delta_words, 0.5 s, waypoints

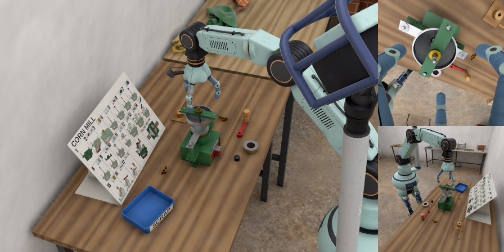R -25 1006 1251, 1 100 1, 43 -1 90, 113, tips 0 -65 147, 56 32 147, -56 32 147. Base. Camera 2075, -4 67 74, 100 6 0

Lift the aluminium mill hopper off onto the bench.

R left 1 down 55 near 14 ccw 4 open 1t500500500i501500500m500500500 B499500500
